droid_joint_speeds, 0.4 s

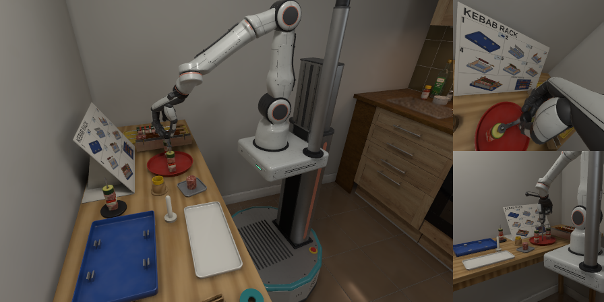R joints 9 -7 131 -53 40 62, 516 -144 1022, 0 1 -100, 64 -76 -1, 21, tips 21 45 176, 34 87 178, 8 88 177, -14 57 90, -30 56 81. Torso joints 535. Base. Camera 679 871 1481, -36 -80 -48, -91 41 0

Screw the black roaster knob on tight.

[-0.33, 0.51, -0.56, -0.41, 1.51, 1.15, 0.96, 0.000, 0.000, 0.000, 0.000, -0.003, -0.001, 0.002, -0.004, -0.003, 0.001, 0.002, -0.014, -0.002, 0.003, -0.011, 0.000, 0.000, 0.000, 0.000]
